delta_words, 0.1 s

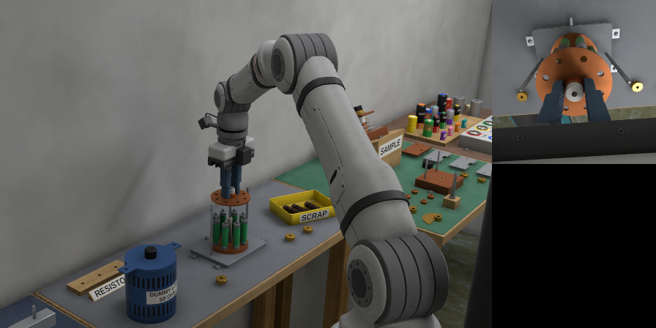R -11 651 1470, 0 100 0, 62 0 79, 23. Camera 1603, 1 37 93, 100 -4 0

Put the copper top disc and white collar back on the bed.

R down 11 near 1 tipaway 0 close 14
